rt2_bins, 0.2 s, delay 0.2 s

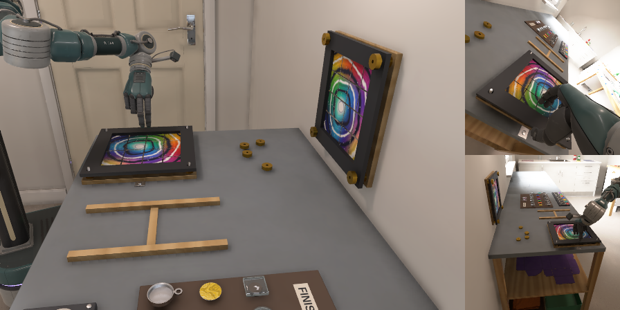R 389 -483 62, -4 -4 -100, -35 -94 5, 50, tips 15 14 124, 24 79 125, 6 79 126, -10 40 66, -21 39 60. Base. Camera 161 -1466 452, 41 79 -46, 89 -46 2

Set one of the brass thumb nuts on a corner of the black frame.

0 128 128 129 128 128 128 120 128 128 128 128 128 128 128 128 128 128 128 128 128 128 128 128 128 128
